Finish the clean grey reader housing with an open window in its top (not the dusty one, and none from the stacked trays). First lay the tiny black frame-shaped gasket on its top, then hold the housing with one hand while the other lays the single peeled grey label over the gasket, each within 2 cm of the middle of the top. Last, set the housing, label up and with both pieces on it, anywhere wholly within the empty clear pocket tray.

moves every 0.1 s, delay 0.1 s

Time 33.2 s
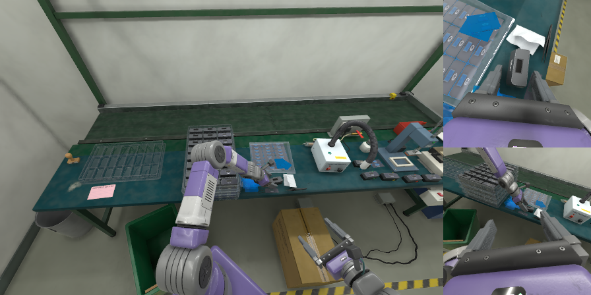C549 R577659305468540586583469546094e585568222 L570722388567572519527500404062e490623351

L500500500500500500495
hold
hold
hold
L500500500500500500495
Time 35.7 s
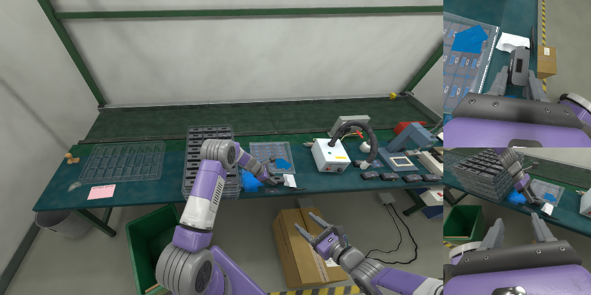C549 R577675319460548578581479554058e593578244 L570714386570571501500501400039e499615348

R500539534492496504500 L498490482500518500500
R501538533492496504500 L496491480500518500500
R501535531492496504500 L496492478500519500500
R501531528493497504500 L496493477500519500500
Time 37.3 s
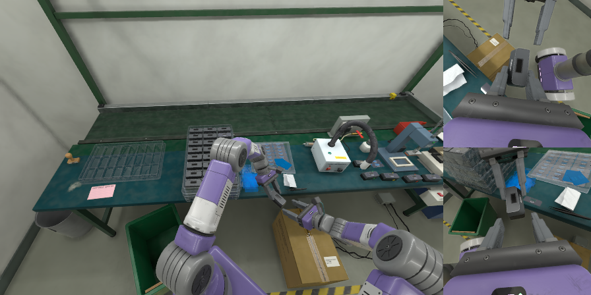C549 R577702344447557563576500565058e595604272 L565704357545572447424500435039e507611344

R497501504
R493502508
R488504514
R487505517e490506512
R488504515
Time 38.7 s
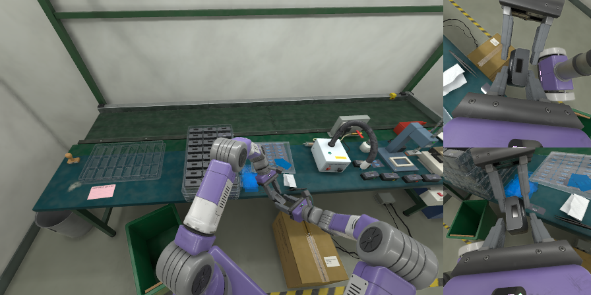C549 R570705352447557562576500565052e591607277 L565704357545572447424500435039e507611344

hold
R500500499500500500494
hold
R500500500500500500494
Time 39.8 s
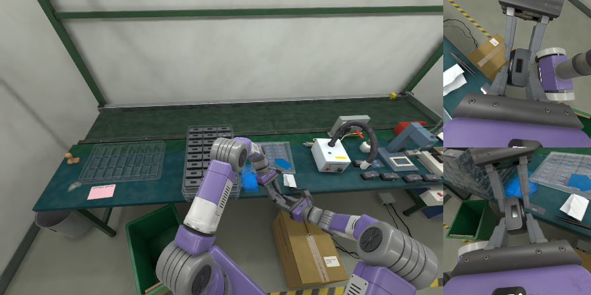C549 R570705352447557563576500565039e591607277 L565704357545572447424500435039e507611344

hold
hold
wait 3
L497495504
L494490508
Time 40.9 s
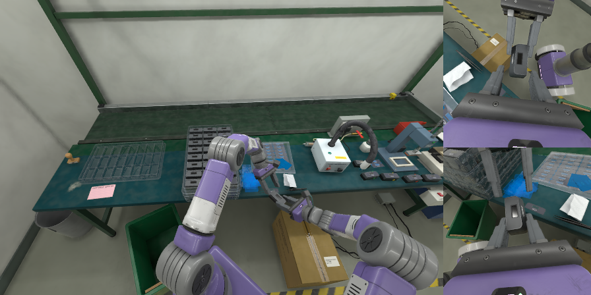C549 R570705352447557563576500565039e591607277 L561698363543573446420502440054e505610344

R499500500500501500500 L497500505507516497500
R498501501500502500500 L498500506507517497500
R496502502499503500500 L497500506507517497500
R493503502499504500500 L497501506507517497500
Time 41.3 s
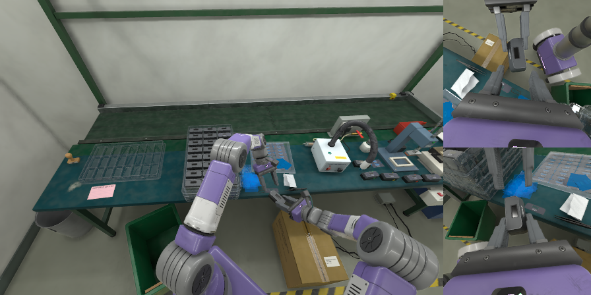C548 R569705352448557564578500563039e591607277 L560698365533577445408511462054e507612344

R492503503500505500500 L497500507507516497500
R492503503500506500500 L497501507507516497500
R492504502499507500500 L497502507507517497500
R491504503499506500500 L498502506507517497500
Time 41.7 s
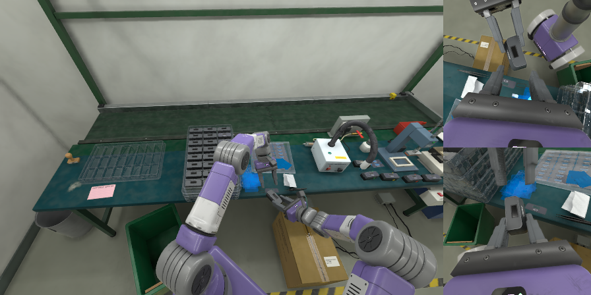C549 R566707353453558567582500557039e590607278 L558699368523581446403518486054e509615344

R491504503500506500500 L498502506507516497500
R491504502500506500500 L498502505507515498500
L499502503504510499500e498503501
R498501501 L499501501e490504505
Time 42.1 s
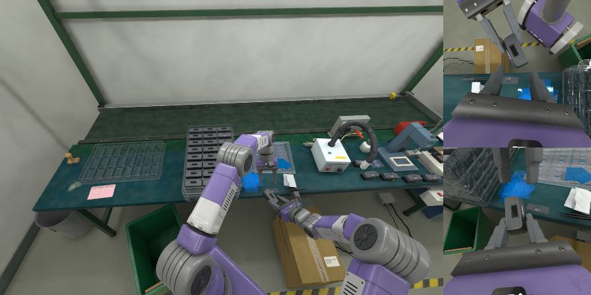C549 R563708354459558570587501550039e588607279 L557699370514585450403522509054e512616344

Le485506508
Le484506508
Le485508508
Le486508507
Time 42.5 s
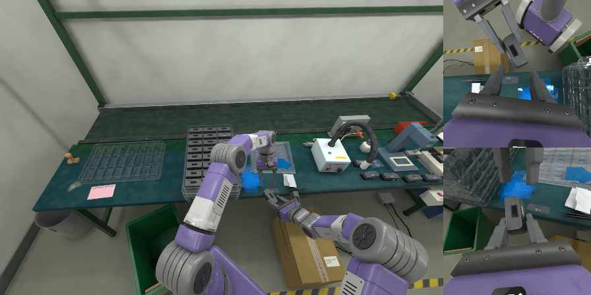C549 R562708354460559570587501549039e588607279 L557700371513586450403522512054e507619346

Le486510507
Le487510506
Le488512506
Le488512505
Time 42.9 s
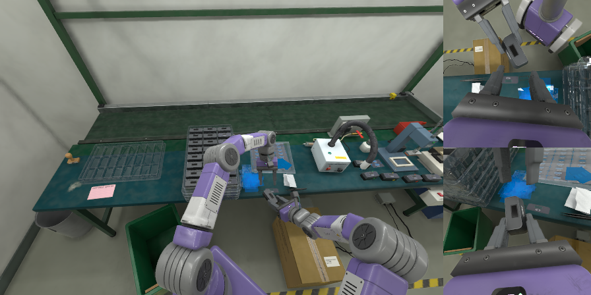C549 R562708354460558570587501549039e588607279 L557700371513586450403522512054e501623349

Le488514505
Le489516505
R500500500500501500500 L500500500500501499468e489515504
R497501501499503500500 L500501502503506498500e495509502
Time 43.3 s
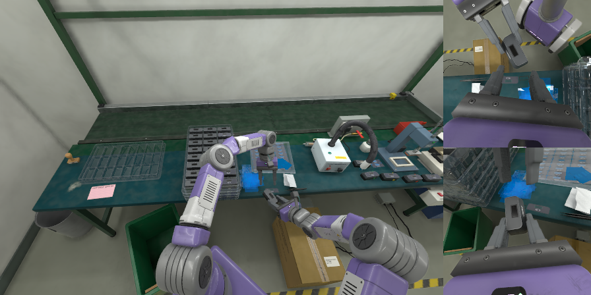C549 R562708354460558570587501549039e588607279 L557700371513586450403522512054e496629351

R493502502499505500500 L499503503505512498500
R491503503500506500500 L499504504507516497500
R492504503500506500500 L499505505507517497500
R491505502499506500500 L499506504507517497500
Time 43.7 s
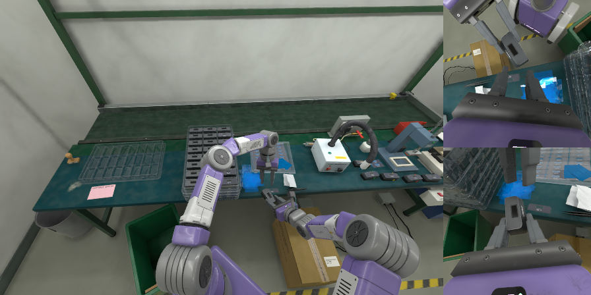C549 R559709355465559573590501543039e584606281 L557701372508589455408524531029e496631352

R492504503499506500500 L499507503507516497500
R491503503500507500500 L499508503507516497500
R491504502500507500500 L499509502507517497500
R491505502499506500500 L500509501507517497500
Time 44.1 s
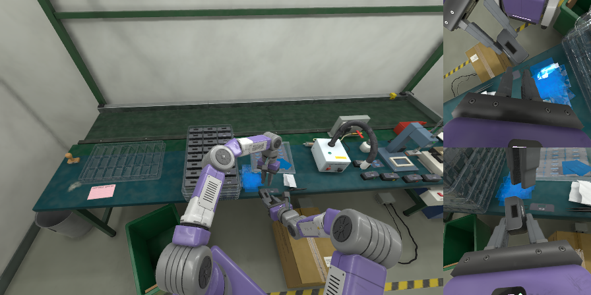C549 R556711356472560575594502534039e578606284 L556704374502593464420523555022e497630351

R492504503499506500500 L500509501507516497500e497501501
R492504503499507500500 L501509501507516497500
R492504503499507500500 L500510501507517497500
R491504503500506500500 L500509501507517497500
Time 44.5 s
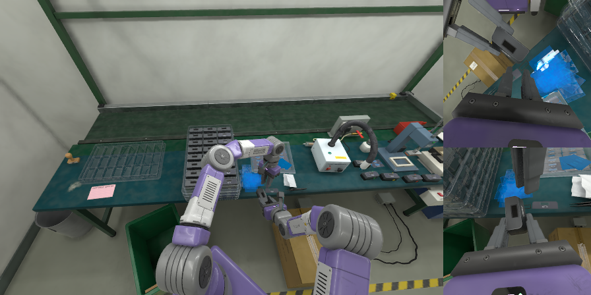C549 R552713357479561577597502525039e571606287 L556708374498596474437519575022e497630351

R491504502500506500500 L500509501507516497500
R491506501499506500500e468501509 L501509501507516497500
R491505501499507500500e447500510 L501509501507517497500
R490507501498507500500e422507510 L501508501507517497500
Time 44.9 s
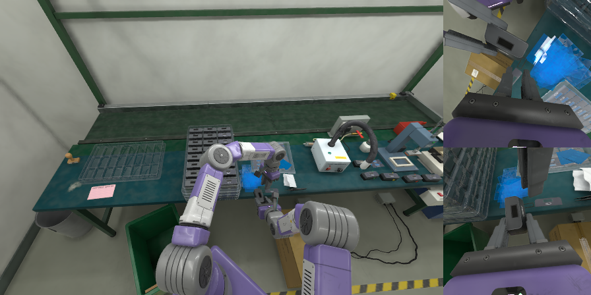C549 R548715358486561578599503516039e561607290 L557712374497599485458513590022e495629352

R491505502499507500500e403515503 L501508501507516497500
R493502503500506500500e402526495 L501508502507515497500
R494500503500505499500e412533487 L501508501507515497500
R495499504501504499500e437530486 L501506501505512497500
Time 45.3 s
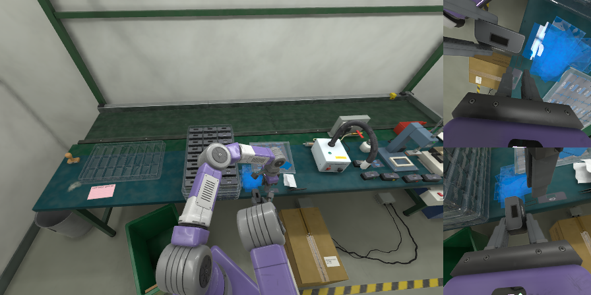C549 R545717358493563578600503507039e526613291 L557715375498600496481504598022e494628352

R496499503501503500500e462523489 L500504500503508498500
R498500501e482513494
R499500500500501500500e492506497 L501501500501501500500
hold
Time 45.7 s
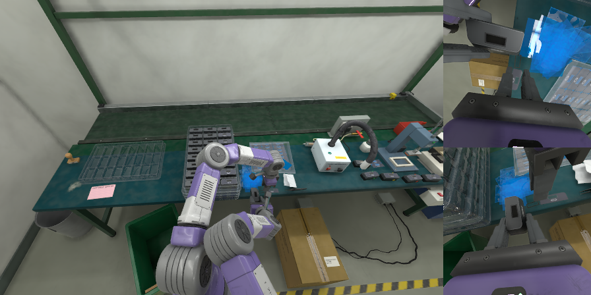C549 R544717359495562578600503504039e507623286 L557717375500600500491500600022e493628352

hold
R502503500500498500500 L499503500500499500500
R503506501500497500500 L498507500500498500500
R504508502500496500500 L497511499500497500500
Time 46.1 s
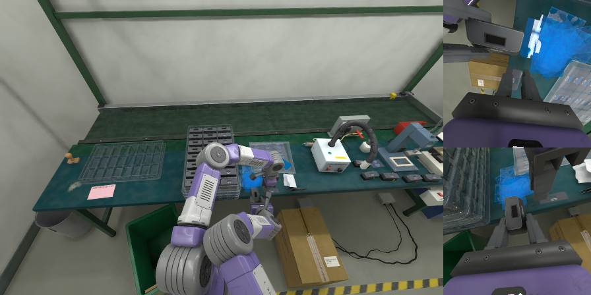C548 R544718359495562578600503505039e507623286 L557718375500600500490500600022e493628352

R504509502500496500500 L497512499500497500500
R504508501500496500500 L498513499500497500500
R503506501500497500500 L498513499500497500500
R501503501500498500500 L497511499500497500500
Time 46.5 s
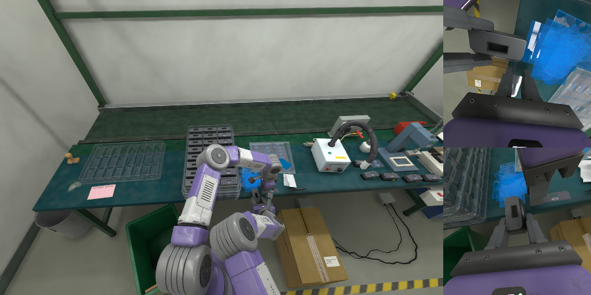C549 R546721360490562578599503510039e510627288 L556723375500600500486500599022e493630352

L497509499500497500500
R500500500
L500502500
hold
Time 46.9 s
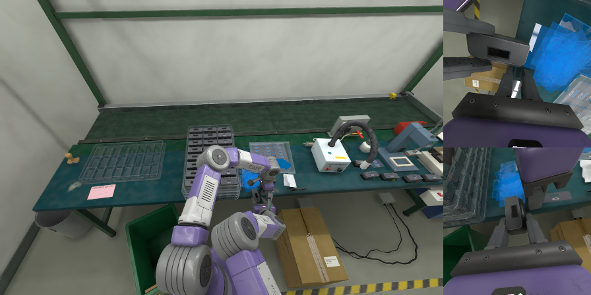C549 R546722360489562578599503512039e511628289 L555726374500600500483500599022e493632352

hold
R500501500
hold
R500501500
hold
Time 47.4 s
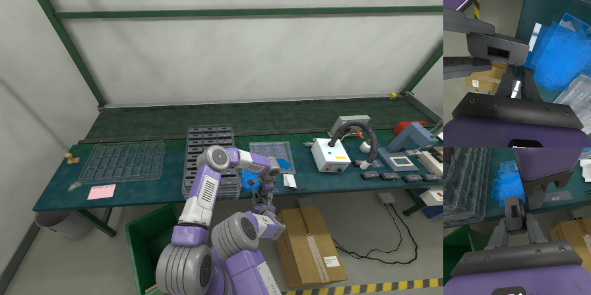C549 R546722360489562578599503511039e511628289 L555726374500600500483500599022e493632352

hold
R500501500
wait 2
L500501500
L500502501
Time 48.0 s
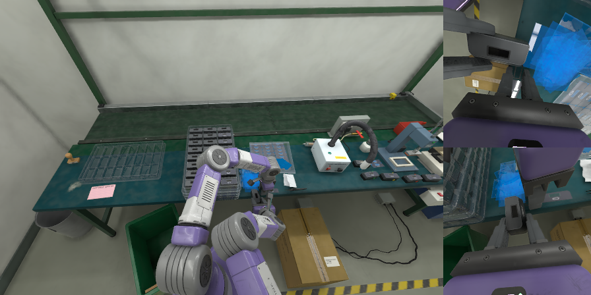C548 R546722360489562578599503511039e511628289 L555726374500600500483500599022e493632352

hold
hold
L500500500
hold
hold
L500501500
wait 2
L502500500
L503499501
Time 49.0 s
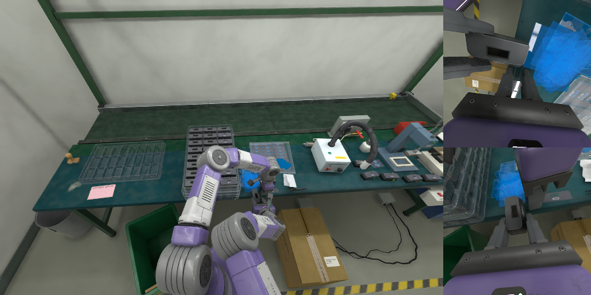C548 R546722360489562578599503511039e511628289 L555727375500600500483500599022e493632352

hold
L501499500
hold
hold
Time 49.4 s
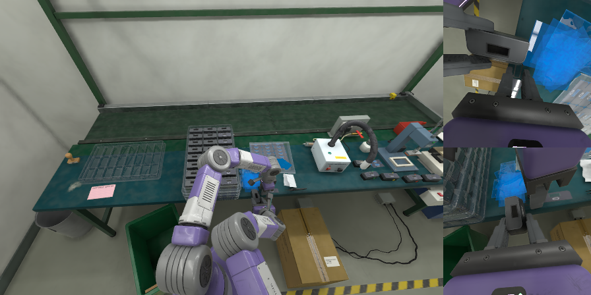C548 R546722360489562578599503512039e511628289 L556727375500600500483500599022e494632352

R502501500
R503501501
R504501501
R504501501
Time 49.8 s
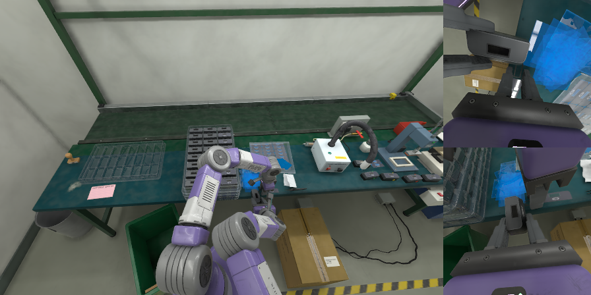C548 R546722360489562578599503512039e512628290 L556726375500600500483500599022e494632352

R504501501
R503501500
R503501500
hold
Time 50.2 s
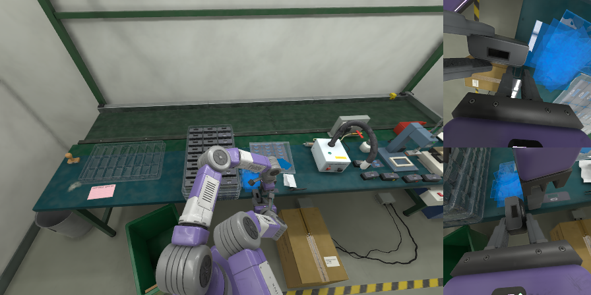C548 R547722360489562578599503512039e513628290 L556726375500600500483500599022e494632352

hold
R502501500
R502501500
hold
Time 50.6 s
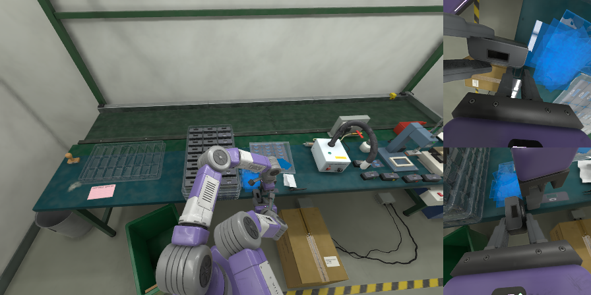C548 R548722360489562578599503512039e513628290 L556726375500600500483500599022e494632352

hold
hold
hold
R502501501
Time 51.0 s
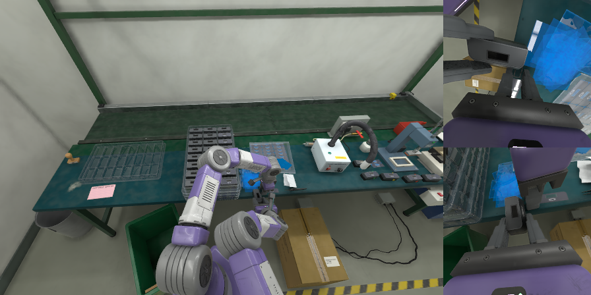C548 R548722360489562578599503512039e513628290 L556726375500600500483500599022e494632352

hold
hold
R501501500
hold
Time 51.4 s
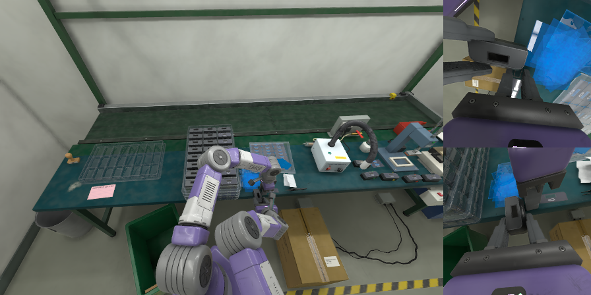C548 R548722361489562578599503512039e513628290 L556726375500600500483500599022e494632352

hold
hold
hold
L500500500500500500497
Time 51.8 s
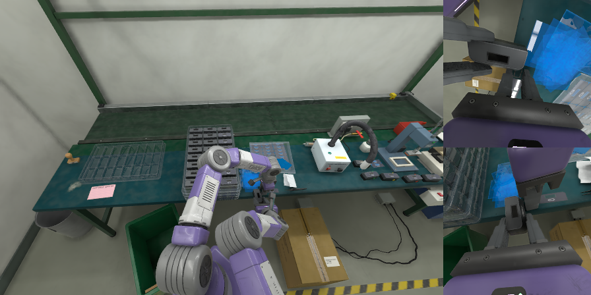C548 R548722361489562578599503512039e513629290 L556726375500600500483500599022e494632352

L500500500500500500496
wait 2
L500500501500500500497
hold
L500500500500500500497
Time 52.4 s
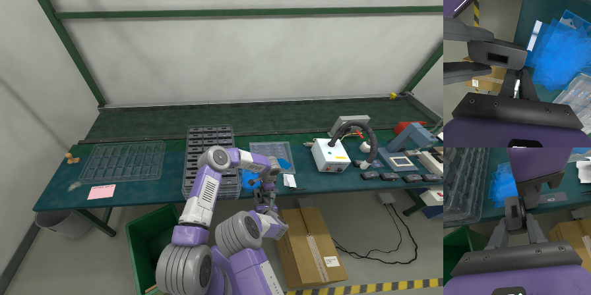C548 R548722361489562578599503512039e513629290 L556726375500600501483500599015e494632352

hold
hold
L500501500500500500496
L500501500500500500509
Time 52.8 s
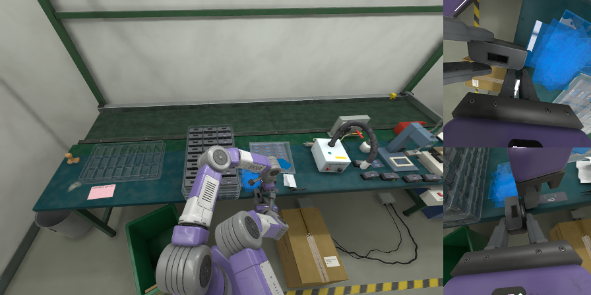C548 R548722361489562578599503512039e513629290 L556726375500600501483500599014e494632352

hold
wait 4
R498500500
R496500499 L500500500
R495499499 L500499500
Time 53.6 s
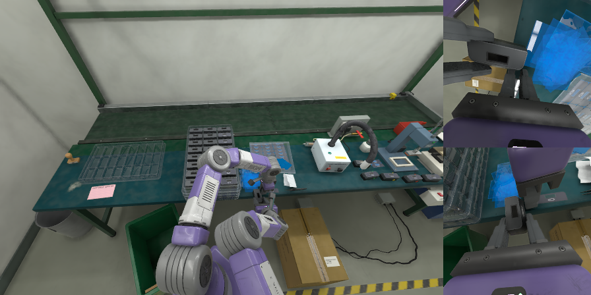C549 R548722360490562578599502511039e513628290 L556727375500600500483500599014e494632352

R496499500 L500496500
R497498501 L501491500e496497500
L500485500
R500498501500498500500 L498473502
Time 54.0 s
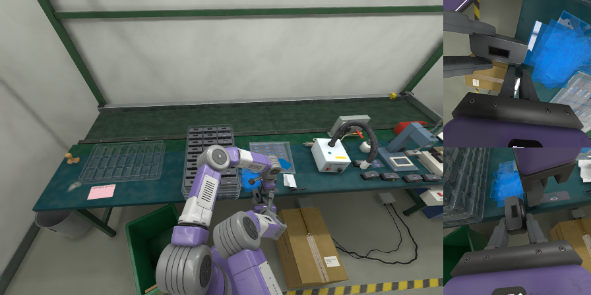C549 R547722360489562578599503511039e512627290 L556724375500600501483500599014e493631352

R502498502500496500500 L496464505499501500500
R503498504501494500500 L494470507499506499500
R504499506501491500500e510505505 L493484508499512498500
R504499507501489500500 L493494508499516498500
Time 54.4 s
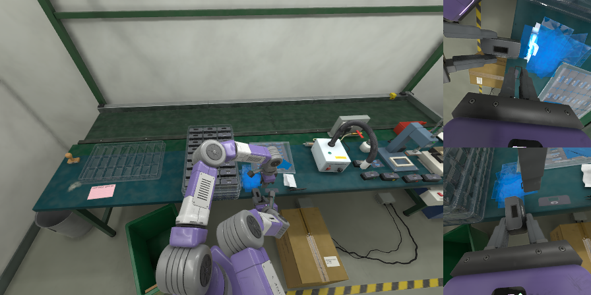C548 R547721362484562577598503518039e514627291 L554711377501600500489500599014e490624352

R505498508501488500500 L495497508499518498500
R505497507502487500500 L496498506499518498500e491506502
R505497507502487500500 L497498505499518497500e491506502
R505498507501488500500 L497498503499518497500e491504501
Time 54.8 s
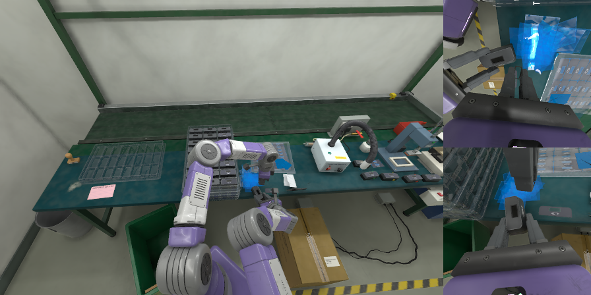C549 R549720365470560574593502536039e521630294 L552710380504600498515502599014e486625352

R505498506501488500500 L498498500499518497500
R505497506501488500500 L498498498500518498500
R505497507501487500500 L499498496500518497500
R505498507501487500500e520511504 L499498494499518497500
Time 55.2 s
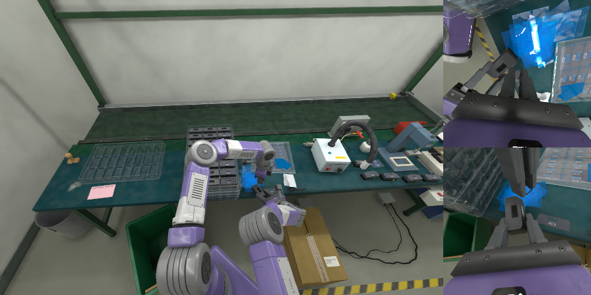C549 R551719368457559568585501552039e529633296 L551709380507600495541501591014e482626353

R506498506502488501500e520512503 L499499493499518498500
R505498505502489501500e519510502 L500499492499517498500
R504498504501490500500e516510502 L500499491499515498500
R503498504501492500500 L500498493499511498500
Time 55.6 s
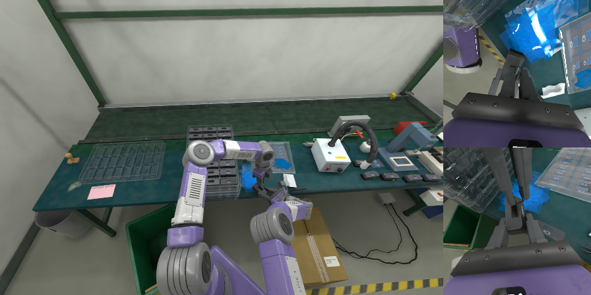C549 R553718370445558561575501566039e538638298 L551709376509599492563500578014e480627353

R502499503501495500500 L500499495499508499500
L501500497
L501500498500501500500
hold
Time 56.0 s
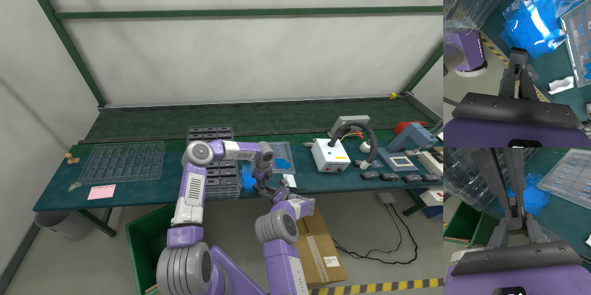C549 R554718371442557558570500571039e542640298 L551709374510599490570500571014e479627353

hold
L500503500501500501500
L501505500502500501500
L501507499503500502500
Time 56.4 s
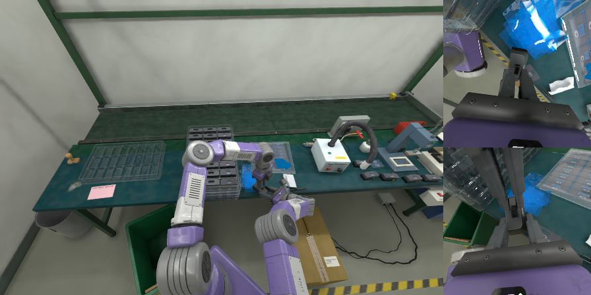C549 R554718371442557558570500571039e542640298 L551709374509599491570500571014e480627353

L501508498503500502500e503503500
L501508498502500502500e505506501
L501507499502500502500
L501504499
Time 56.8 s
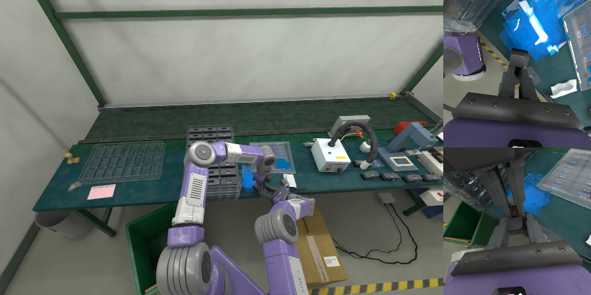C549 R554718371442557558570500571039e542640298 L551712374506600494570500571014e481628353

hold
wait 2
L500500500500500500510
L500500500500500500505
hold
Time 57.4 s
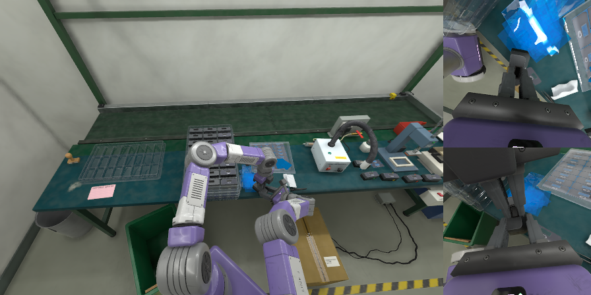C549 R554718371442557558570500571039e542640298 L552713373506600495570499571014e482628353

hold
hold
hold
hold
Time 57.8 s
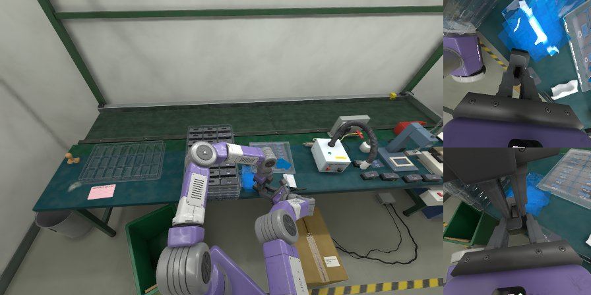C549 R554718371442557558570500571039e542640298 L552713373506600495570499571019e482628353

hold
hold
L500495501500498501500
L500491503500495501500
R500500499499502500500 L502491507500491501500
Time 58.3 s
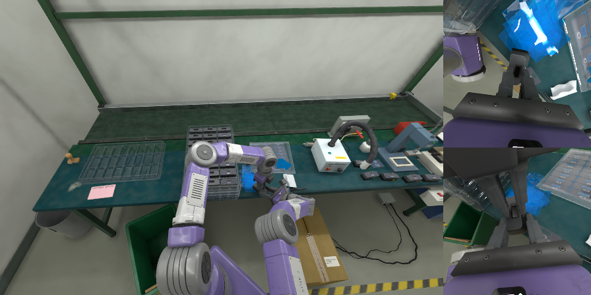C549 R554718371442557558570500571039e542640298 L552712374505600496569500573019e482628353

R500501499499505500500 L504494512500487501514
R499501498499509500500 L507498517501484501500
R499501497499513500500 L510500520501483501500
R498501496499515500500 L511502520501483501500
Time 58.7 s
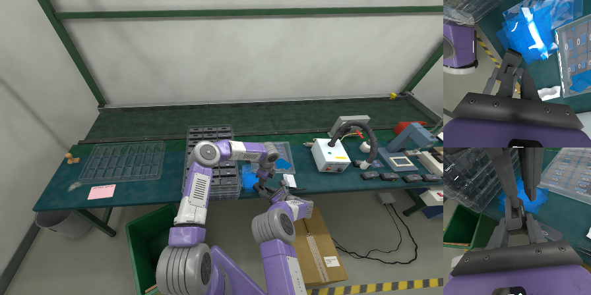C549 R554718370448558562577501564039e539638298 L554710379504600497553500585019e485627353

R499502495499516500500e476490496 L512502518500482501500
R499502495499517500500 L512503514500482502500
R499502495498517500500 L512505509501482502500
R499501495498517500500 L513510503501483501500
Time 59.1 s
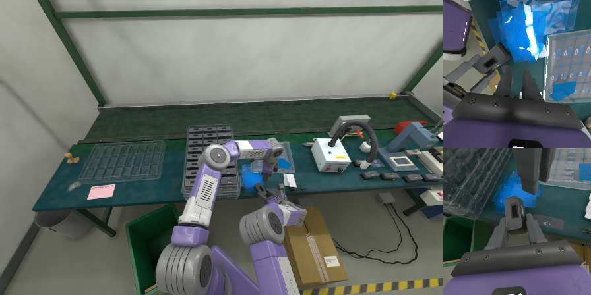C549 R553719368464559572590502543039e530633296 L559710386503600498529501596032e494630352

R499502494499517500500 L513517497501483501500
R499502494499517500500e477494493 L512524490501484501500
R499502494498516500500e477495492 L510526486501485501500e510512499
R499502494498515500500 L508521482501489501500e508509499
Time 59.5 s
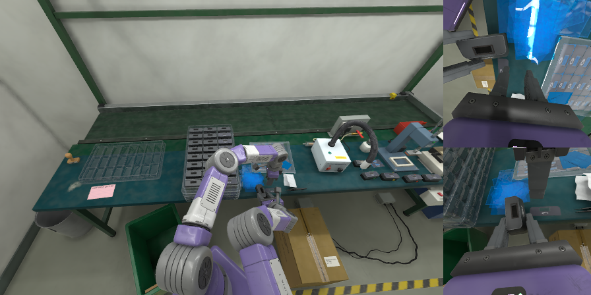C549 R553719366483561578598503519039e521629293 L564719384501600500505500600033e501634351

R500502495499515500500 L508513482500493501500e505504498
R500501496499511500500 L507506484e504502499
R499501497499507500500 L505502488
L502500494
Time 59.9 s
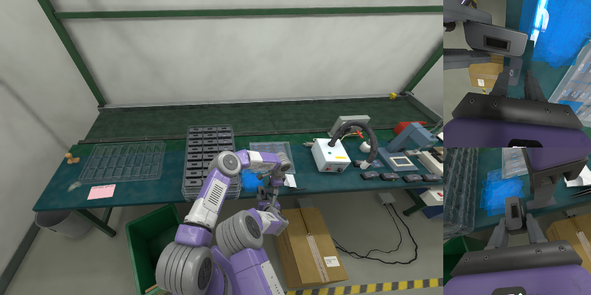C548 R553720364498562578600503501039e514628290 L567724378500600500495500600033e503637350

R500500500500501500500
L500500500
hold
R500500500
R500502500 L500502500
R500504500 L500505500
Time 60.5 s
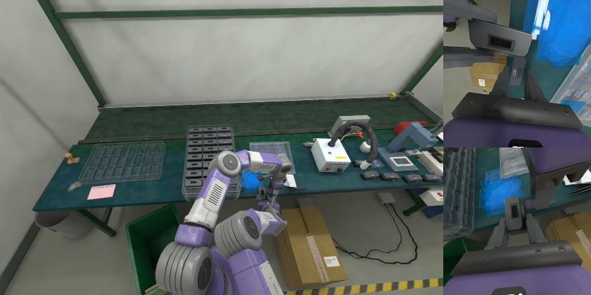C549 R553720364499563578600503499039e513627290 L567724376500600500496500600033e503636350

R501505500 L500507500
R501504500 L500506500
L500504500
hold
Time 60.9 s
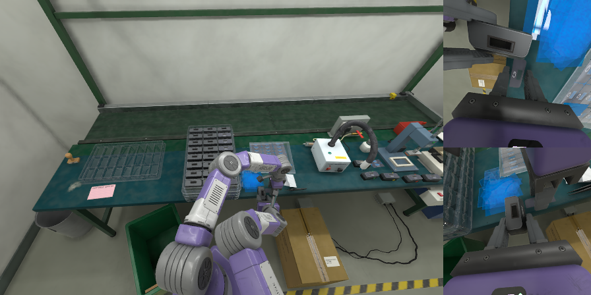C549 R553722364499562578600503499039e513629290 L567726376500600500496500600033e504638350

hold
hold
R501502500
R502502500
R504502500
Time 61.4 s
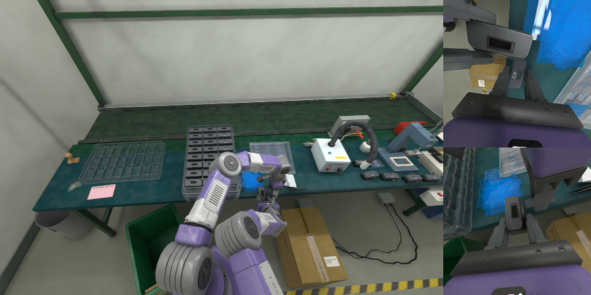C548 R553722364499562579600503499039e513629290 L567727377500600500496500600033e504638350

R505502500
R505502500
R505502499
hold
